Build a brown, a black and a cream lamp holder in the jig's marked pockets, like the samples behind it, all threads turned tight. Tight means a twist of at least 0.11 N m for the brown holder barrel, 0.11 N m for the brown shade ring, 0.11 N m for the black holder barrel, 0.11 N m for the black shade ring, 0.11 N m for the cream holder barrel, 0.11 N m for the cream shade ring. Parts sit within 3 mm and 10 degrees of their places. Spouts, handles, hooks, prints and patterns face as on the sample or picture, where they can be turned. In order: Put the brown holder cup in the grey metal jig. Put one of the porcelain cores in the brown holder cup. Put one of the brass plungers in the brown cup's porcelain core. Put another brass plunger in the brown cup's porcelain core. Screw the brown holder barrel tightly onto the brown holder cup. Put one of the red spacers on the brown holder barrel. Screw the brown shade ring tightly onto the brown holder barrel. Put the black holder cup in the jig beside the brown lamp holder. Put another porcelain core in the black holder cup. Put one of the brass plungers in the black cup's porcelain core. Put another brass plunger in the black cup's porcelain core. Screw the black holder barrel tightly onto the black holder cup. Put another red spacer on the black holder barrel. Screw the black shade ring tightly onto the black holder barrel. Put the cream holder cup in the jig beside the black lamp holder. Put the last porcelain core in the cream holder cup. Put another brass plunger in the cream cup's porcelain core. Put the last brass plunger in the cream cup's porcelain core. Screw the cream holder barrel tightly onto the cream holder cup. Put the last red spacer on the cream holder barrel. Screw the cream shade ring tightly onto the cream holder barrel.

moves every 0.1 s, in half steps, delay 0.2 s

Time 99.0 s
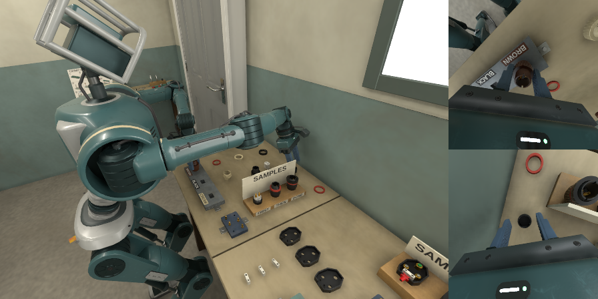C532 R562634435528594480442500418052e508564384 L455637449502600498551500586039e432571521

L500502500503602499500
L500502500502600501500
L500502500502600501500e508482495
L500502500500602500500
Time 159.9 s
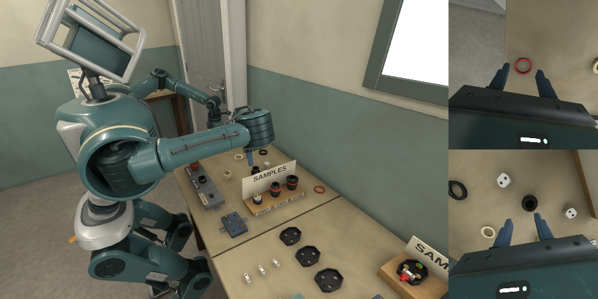C532 R518632444509600499501499400045e512556371 L479642508500600500538500408054e413558530

R559516521500520507500
R540518514501512505500
R521516508502506501500
hold
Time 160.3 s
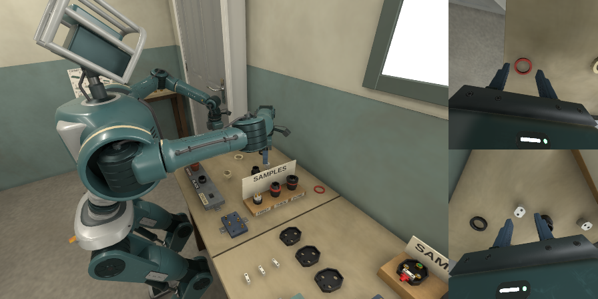C532 R534636449500600499484499401045e510564380 L479642508500600500538500408054e413558530

R502502501
hold
hold
R499510502
R499522502500502500500
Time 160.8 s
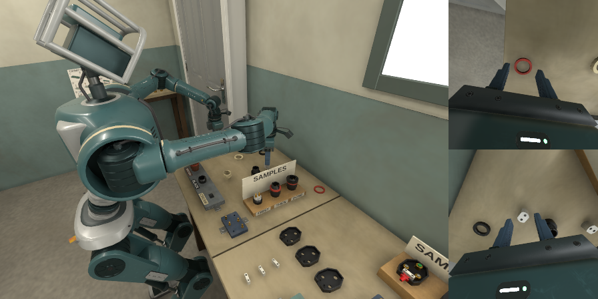C532 R536637450500600500483500402045e509566382 L479642508500600500538500408054e413558530

R499522502
R500516500
hold
R500504500
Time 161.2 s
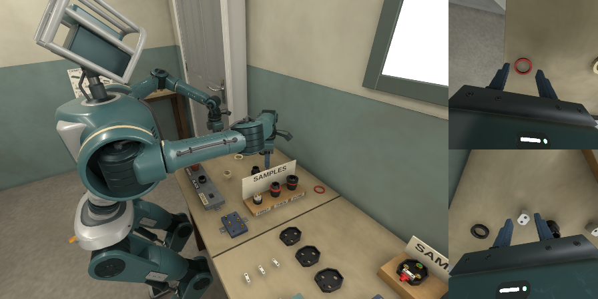C532 R535641450500600500482500402045e508568382 L479642508500600500538500408054e413558530

R502500501498500499473
hold
hold
hold
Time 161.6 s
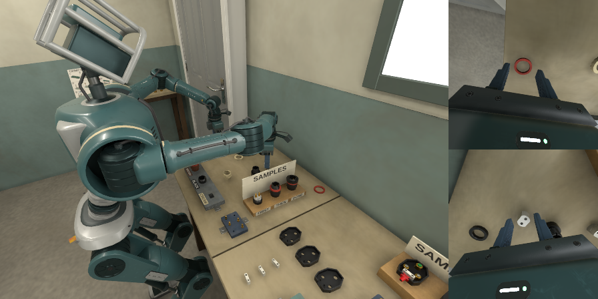C532 R535642450500600499482499402039e508569383 L479642508500600500538500408054e413558530

hold
hold
R498496499
R498480499500500500504
R493460496500502500500
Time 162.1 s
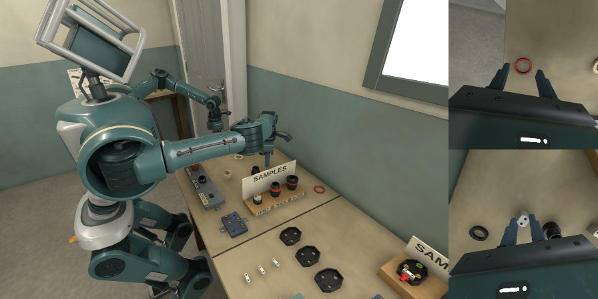C532 R536642450501600499482499402025e508568383 L479642508500600500538500408054e413558530

R473442491
R451434485501502503500e512446463
R428450476501502503500e512448456
R411472470499504502500e510464455
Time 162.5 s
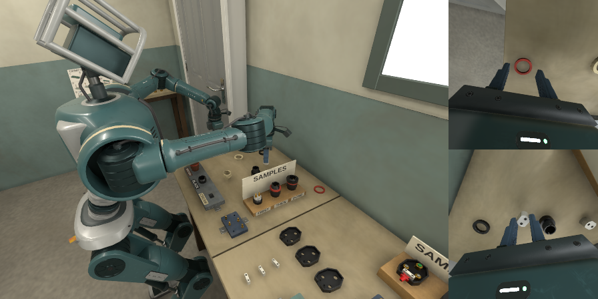C532 R533634449501600499481499402025e510563380 L479642508500600500538500408054e413558530

R401490467
R401498467499502502500
R401502467500504500500
R398502468
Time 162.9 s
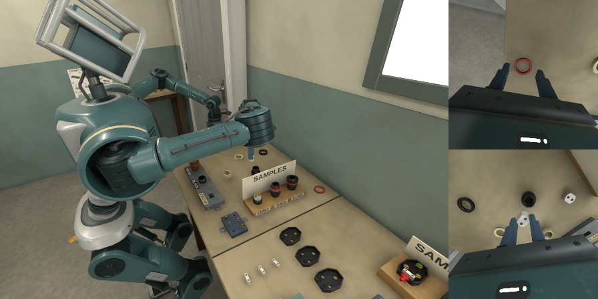C532 R514626443500600499479499402025e512554370 L479642508500600500538500408054e413558530

R398502468499502502500
R400502469499502502500
R403502468499504502500e495488513
R404504469e493488519
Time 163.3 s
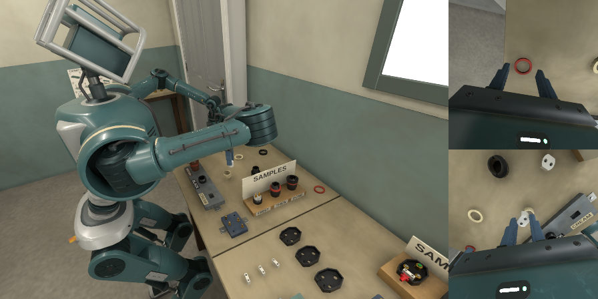C532 R492627436501600499477499403025e512551367 L479642508500600500538500408054e413558530

R417506472e492490521
R433508479500502500500e494498522
R454512487e495504520
R473514491
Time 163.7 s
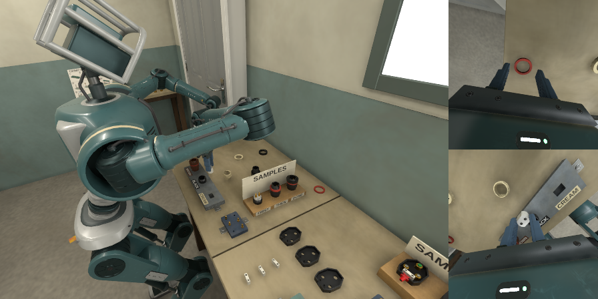C532 R472627429500600499475499403025e511549370 L479642508500600500538500408054e413558530

R489508496
R497502498
hold
hold
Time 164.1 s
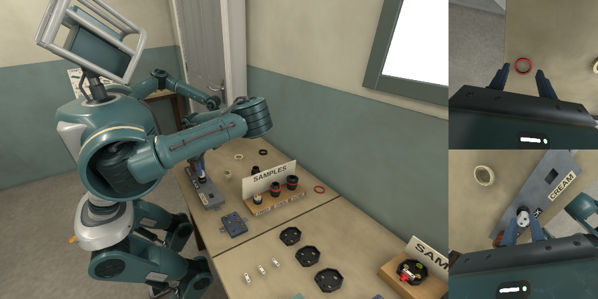C532 R465630427501600499474499403025e510550373 L479642508500600500538500408054e413558530

hold
R502504501
R501508503
R499510502
R500510500
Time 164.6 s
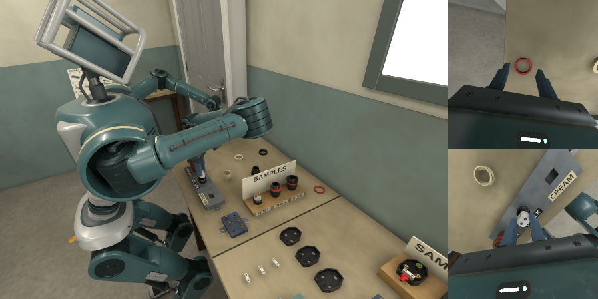C532 R465630427500600499474499403025e510550373 L479642508500600500538500408054e413558530

R500510500
R500510500
R500510500
R500510500
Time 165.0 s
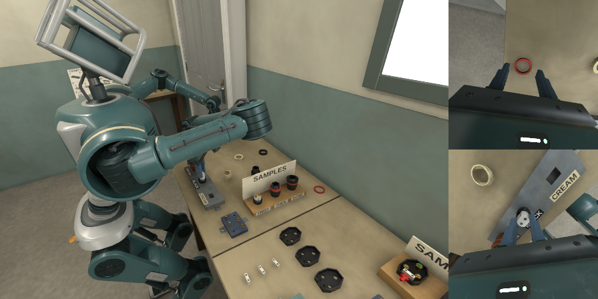C532 R465633427500600499474499403025e510551374 L479642508500600500538500408054e413558530

R500510500
R500510500
R500510500
R500508500
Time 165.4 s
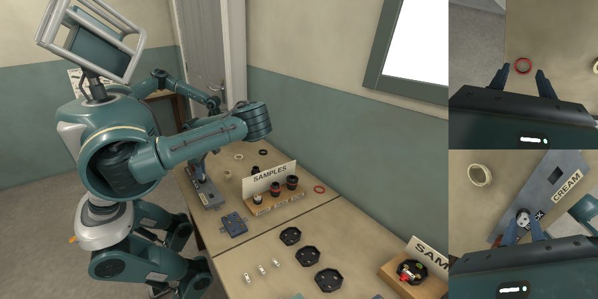C532 R465635427500600499474499403025e510553375 L479642508500600500538500408054e413558530

R500506500
hold
hold
R500500500
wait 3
R500500500500500500512
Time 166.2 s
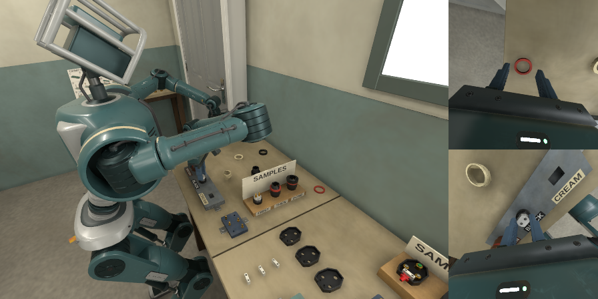C532 R465636427501600499474499403025e510554375 L479642508500600500538500408054e413558530

hold
hold
hold
R500496500500502500500
R501484498500506500500
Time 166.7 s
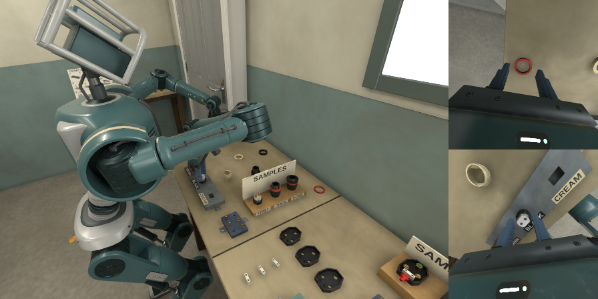C532 R465636427501600499474499403037e510554375 L479642508500600500538500408054e413558530

R505476491499512497481
R513474475499522495500
R519476460499530495500
R523486453497534494500
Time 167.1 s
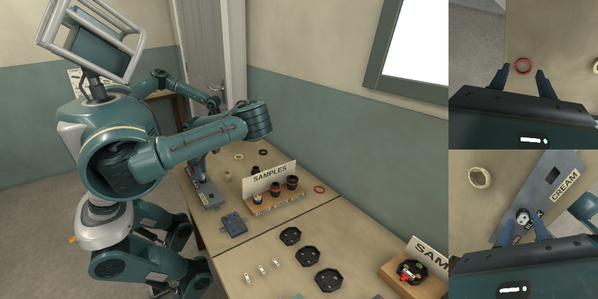C532 R465633426501600498470499405037e510552374 L479642508500600500538500408054e413558530

R525496450497536494500
R526500448496534495500
R526502448494534494500
R524504447494536494500e501490459
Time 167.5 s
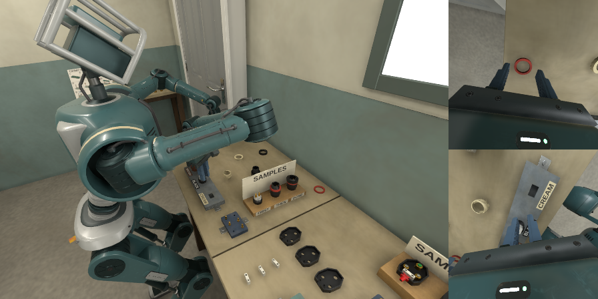C532 R470630416505600496447500416018e512548364 L479642508500600500538500408054e413558530

R524504447494534494500
R524504447494534494500
R524504447493536496500
R524504447493534496500
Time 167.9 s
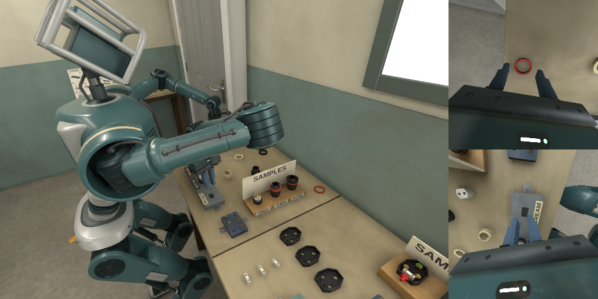C532 R475630404508599490426499433018e512546354 L479642508500600500538500408054e413558530

R524504447493534496500
R522506448493534496500
R522506448493534496500e493498449
R523508449492534498500e491500453
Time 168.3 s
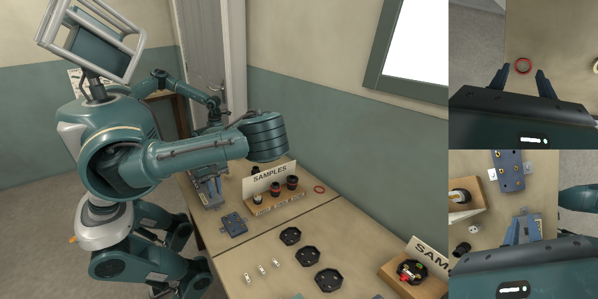C532 R481631393507598483411499455018e512547343 L479642508500600500538500408054e413558530

R521508452494532499500e489504452
R517510459494528499500
R514512469494522499500
R510512478497514498500
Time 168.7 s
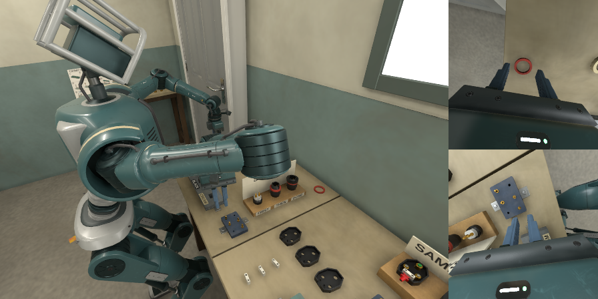C532 R485633381504597477402499479018e510548331 L479642508500600500538500408054e413558530

R504510489498506499500
R500506496
hold
R500500500500500500500
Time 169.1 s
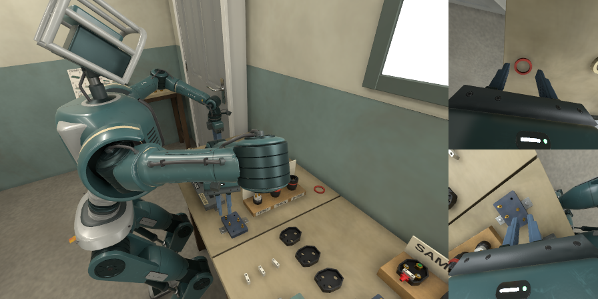C532 R487635376502597474400500491018e509549327 L479642508500600500538500408054e413558530

hold
R500504500
R502514501
R502522501
R502522501
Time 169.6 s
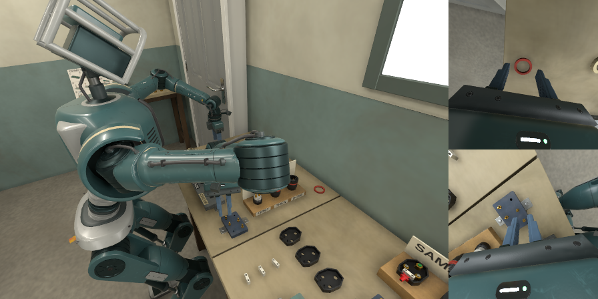C532 R488636376502596474400500491018e509550327 L479642508500600500538500408054e413558530

R500518500e503522499
R500512500500502500500e501524494
R500508500e501516494
Re500508496
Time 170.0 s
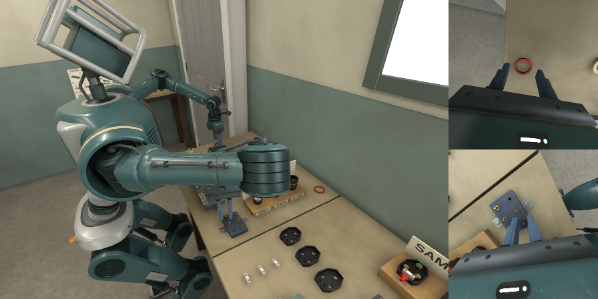C532 R488641376502596474400499491018e510553328 L479642508500600500538500408054e413558530

R500502500
hold
R500500500500500500482
hold
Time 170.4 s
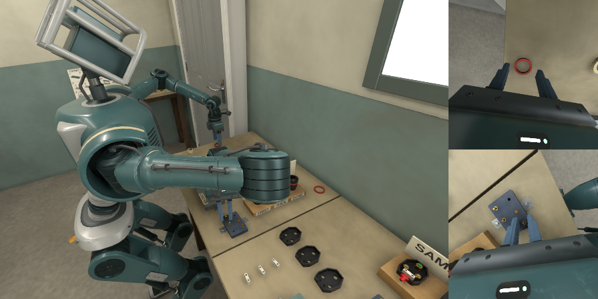C532 R488641376502596474400500492018e510556327 L479642508500600500538500408054e413558530

hold
hold
hold
hold
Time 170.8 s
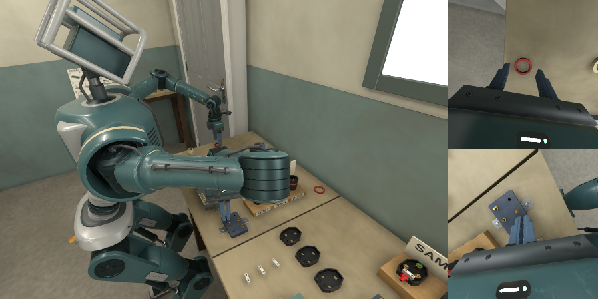C532 R488641376502596474400500492004e510556327 L479642508500600500538500408054e413558530

R500492500
R500476500
R496458507
R489444523
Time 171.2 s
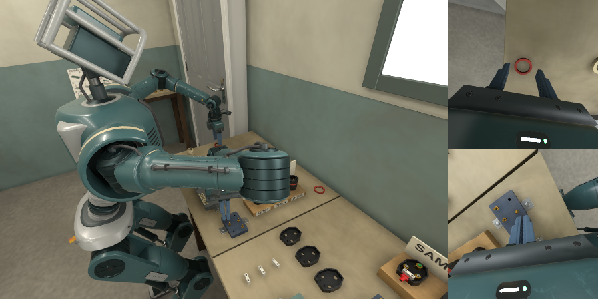C532 R488640376502596474400500492004e510556327 L479642508500600500538500408054e413558530

R478442545
R468458567
R462476580e516480602
R459490585e511486611
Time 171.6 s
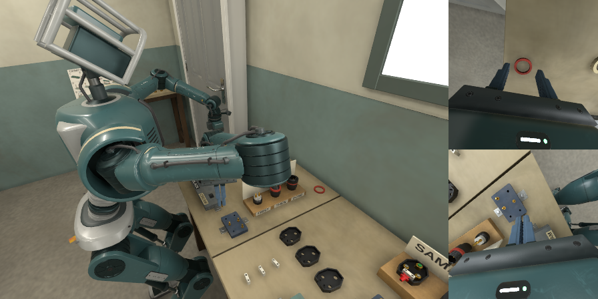C532 R484629383502596474400500492004e510550331 L479642508500600500538500408054e413558530

R457494588
R458496587
R461498586
R460498583
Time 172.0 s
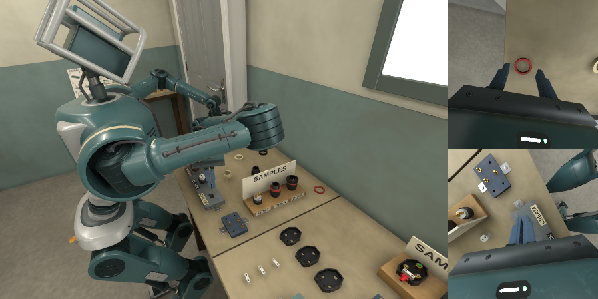C532 R475626402502596473400500492004e513547355 L479642508500600500538500408054e413558530

R463500578
R469504565
R475508550
R486510531
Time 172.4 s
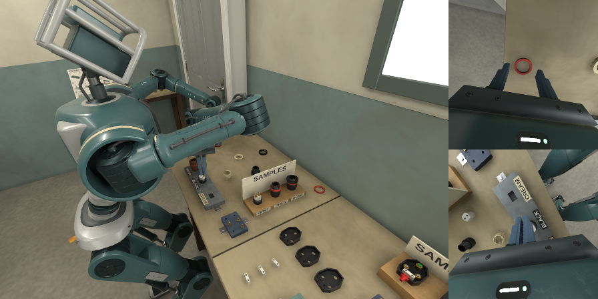C532 R467626420502596473400500492004e509549376 L479642508500600500538500408054e413558530

R493510517
R498508508
hold
hold
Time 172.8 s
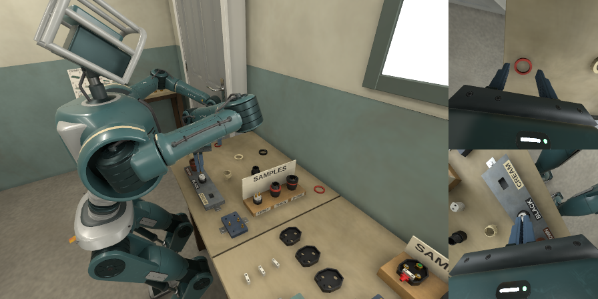C532 R464628427502596473400500492004e506551384 L479642508500600500538500408054e413558530

hold
R500502500
R502506501
R501508503
R499508502
R500510500
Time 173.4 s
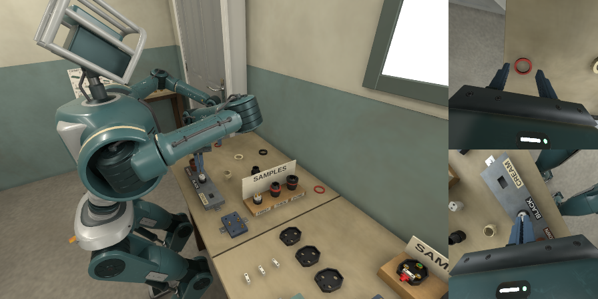C532 R464629427502596473400500492004e506552385 L479642508500600500538500408054e413558530

R500510500
R500508500
R500508500
R500510500
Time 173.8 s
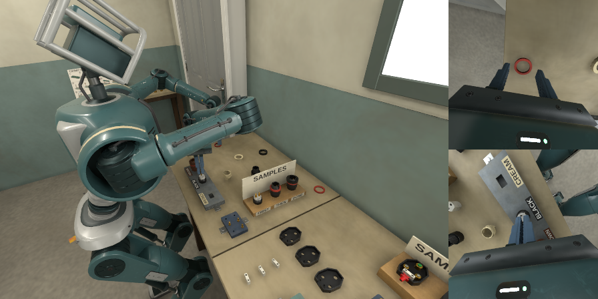C532 R464631427502596473400500492004e506553385 L479642508500600500538500408054e413558530

R500510500
R500506500
hold
hold
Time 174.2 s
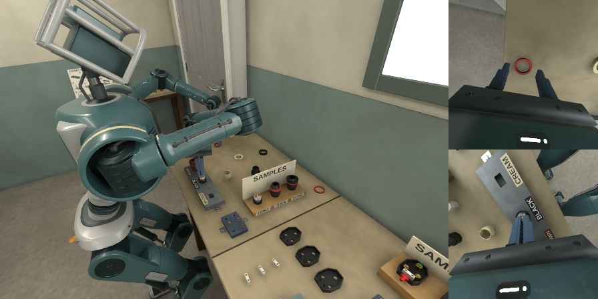C532 R464633427502596473400500492004e506554386 L479642508500600500538500408054e413558530

R500502500500500500514
hold
hold
hold
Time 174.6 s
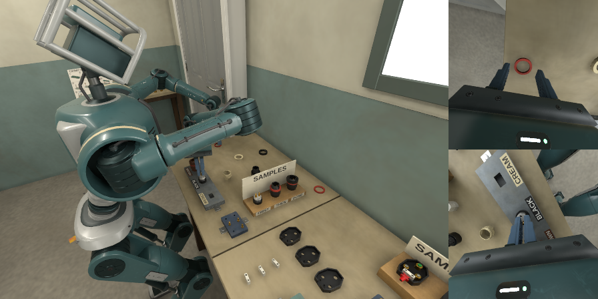C532 R464633427502596473400500492010e506554386 L479642508500600500538500408054e413558530

R501492498
R502474497
R511462486504500500500
R527466458509500501500e520468435
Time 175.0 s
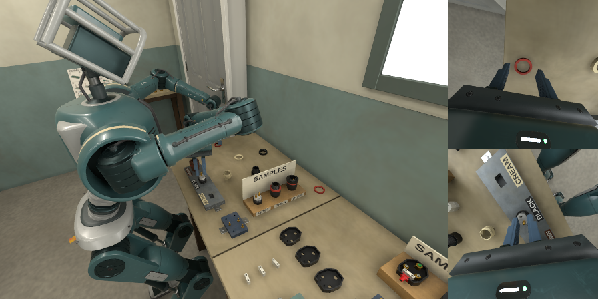C532 R464632427502596473400500492018e506554386 L479642508500600500538500408054e413558530

R542480432509500501500
R552498419511500502500
R553510418511500502500
R554514416511500502500
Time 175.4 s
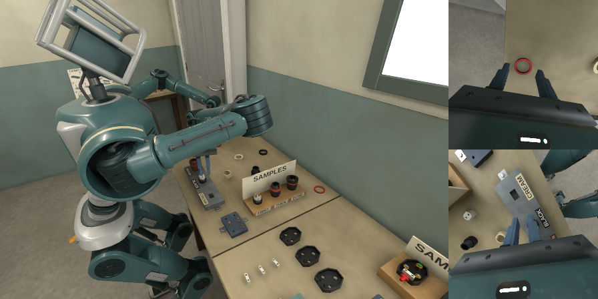C532 R471626416502598480400500492018e510548372 L479642508500600500538500408054e413558530

R554514416511500502500
R555514414512500500500e482508362
R553514418510500499500
R552516419509500501500
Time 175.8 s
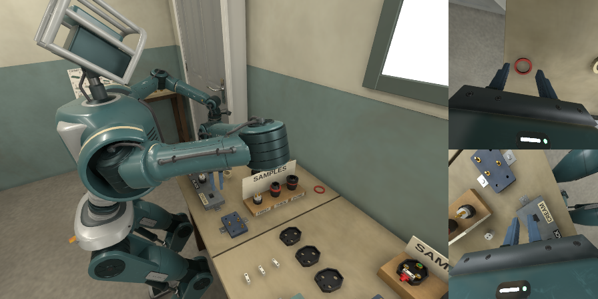C532 R483629397500599489400499492018e513550342 L479642508500600500538500408054e413558530

R550516423509502501500
R542518432509502501500
R532518449507500500500
R521518468
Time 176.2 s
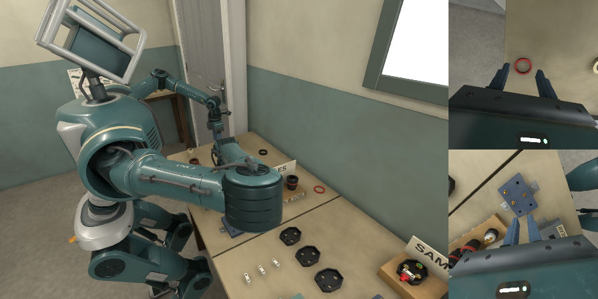C532 R494632380500600497400499493018e503554313 L479642508500600500538500408054e413558530

R511516481500500500500
hold
R501502498
hold
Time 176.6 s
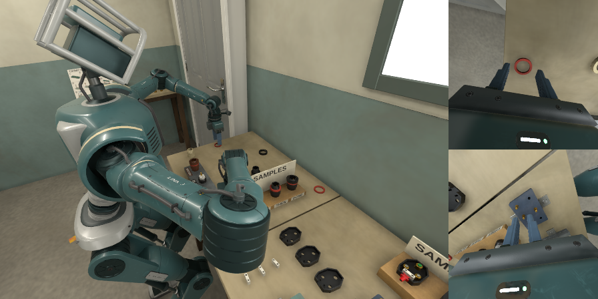C532 R498636374499600500400499492018e496558302 L479642508500600500538500408054e413558530

hold
R499510502
R499520502
R500522500
R500520500
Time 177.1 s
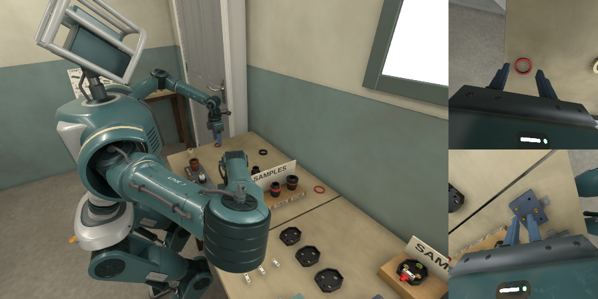C532 R498638374499600499400499492018e496559302 L479642508500600500538500408054e413558530

R500516500
R500512500e504494505
R500506500e502496501
hold
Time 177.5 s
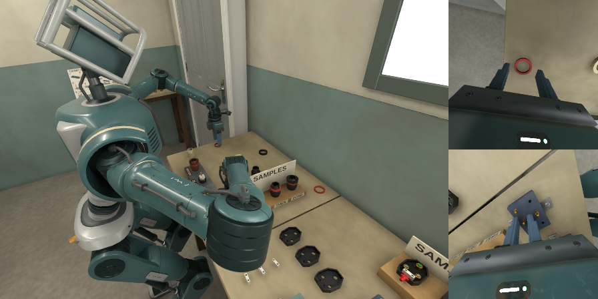C532 R498642374499600499400499492018e497560304 L479642508500600500538500408054e413558530

hold
R500500500500500500482
hold
hold
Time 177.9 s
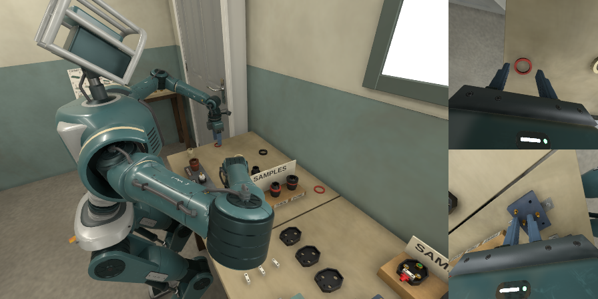C532 R498642374499600500400499492018e498560304 L479642508500600500538500408054e413558530

hold
hold
hold
R500496500
R500482500
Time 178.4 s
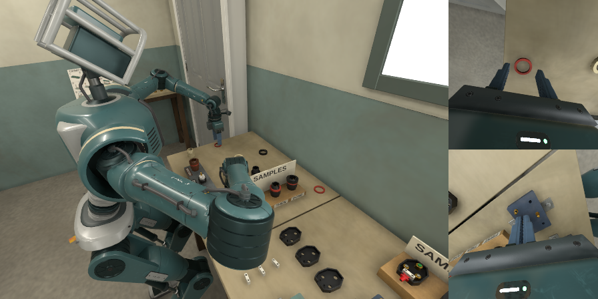C532 R498642374499600500400499492004e498560304 L479642508500600500538500408054e413558530

R498462503
R490444517
R478434533
R464442553e532462552
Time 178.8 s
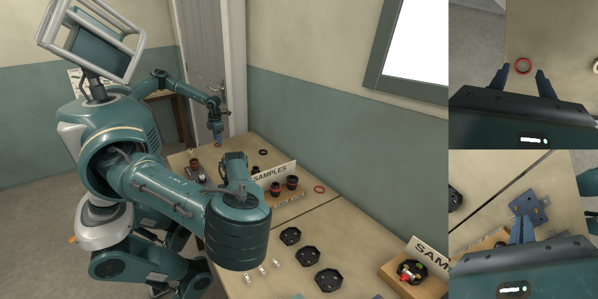C532 R497636374499600500400499492004e497559303 L479642508500600500538500408054e413558530

R456456567e543458577
R450466577e546462592
R448474581e541470603
R448478581e533472610
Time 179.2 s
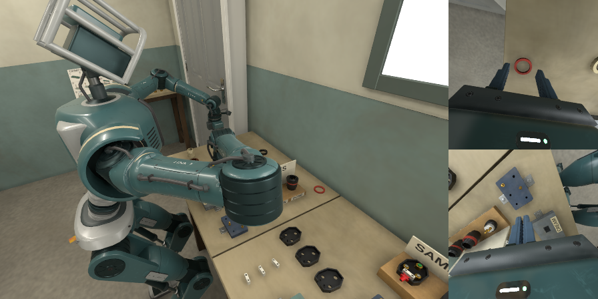C532 R489624387500600499400500492004e503551314 L479642508500600500538500408054e413558530

R449478579e523476611
R449478579e513476608
R448482581
R448496581
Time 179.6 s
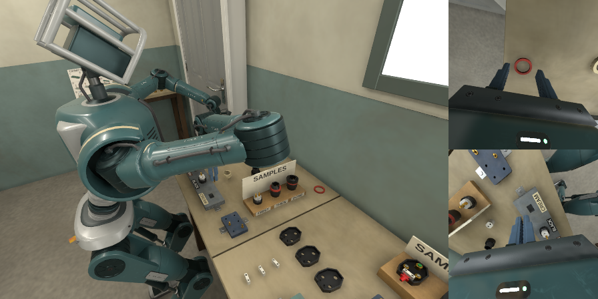C532 R478619404500600499400500492004e511545338 L479642508500600500538500408054e413558530

R452512574
R466532554
R479548532
R491546516
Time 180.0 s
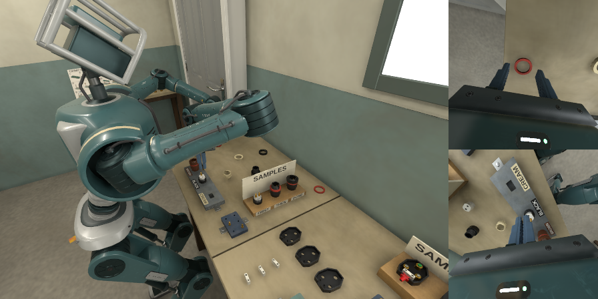C532 R467620421500600499400500492004e511543362 L479642508500600500538500408054e413558530

R497534505
R500518500
hold
hold
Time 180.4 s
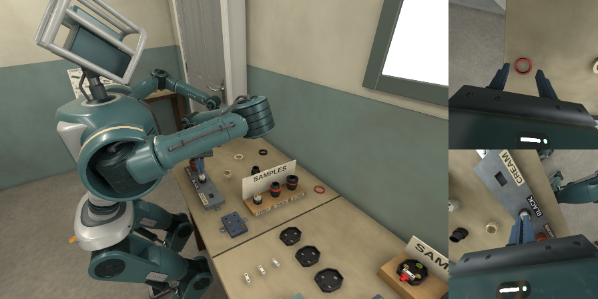C532 R465629424500600499400500492004e511548370 L479642508500600500538500408054e413558530

hold
R501504498
R501508498
R501510498
R500510500
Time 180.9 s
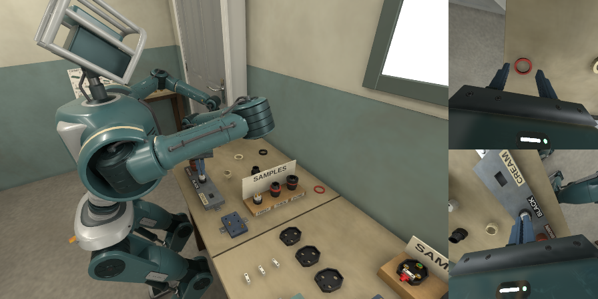C532 R466629424500600499400500492004e511549370 L479642508500600500538500408054e413558530

R500508500
R500508500e497496505
R500510500e501498503
R500510500
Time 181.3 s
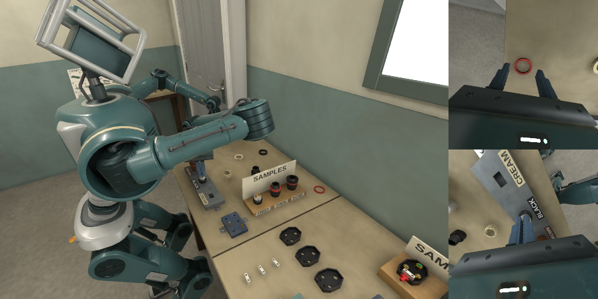C532 R466631424500600499400500492004e511550371 L479642508500600500538500408054e413558530

R500510500
R502508501
R500504500
hold
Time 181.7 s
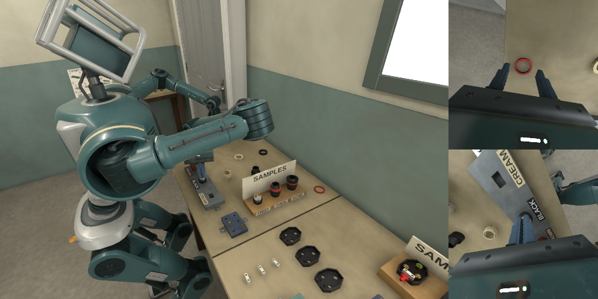C532 R466633424500600499400500492004e511550371 L479642508500600500538500408054e413558530

hold
R500500500
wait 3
R500500500500500500514
hold
hold
